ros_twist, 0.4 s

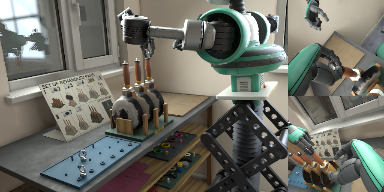R 389 -182 383, 2 88 -47, 100 -2 0, 21, tips 14 22 125, 15 72 126, 6 43 74, -10 40 66, -22 39 59. L 470 13 363, 1 -2 -100, 33 94 -1, 11, tips 17 -34 124, 24 -59 124, 6 -62 125, -10 -43 56, -22 -42 51. Base. Camera -274 1145 490, 55 -80 -25, -83 -56 -6

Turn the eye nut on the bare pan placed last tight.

right_twist: {linear: {x: 0.000, y: 0.000, z: 0.000}, angular: {x: 0.00, y: 0.00, z: 0.00}}
right_gripper: {position: 0.021}
right_thumb: {thumb_x: 0.000, thumb_y: 0.000, thumb_z: 0.000}
right_index: {index_x: 0.000, index_y: 0.000, index_z: 0.000}
right_middle: {middle_x: 0.000, middle_y: 0.000, middle_z: 0.000}
right_ring: {ring_x: 0.000, ring_y: 0.000, ring_z: 0.000}
right_little: {little_x: 0.000, little_y: 0.000, little_z: 0.000}
left_twist: {linear: {x: -0.001, y: 0.000, z: -0.001}, angular: {x: -0.01, y: -0.04, z: -1.73}}
left_gripper: {position: 0.012}
left_thumb: {thumb_x: 0.006, thumb_y: 0.043, thumb_z: 0.015}
left_index: {index_x: 0.003, index_y: -0.016, index_z: 0.005}
left_middle: {middle_x: 0.000, middle_y: -0.027, middle_z: 0.010}
left_ring: {ring_x: 0.000, ring_y: 0.000, ring_z: 0.000}
left_little: {little_x: 0.000, little_y: 0.000, little_z: 0.000}
cmd_vel: {linear: {x: 0.000, y: 0.000}, angular: {z: 0.000}}
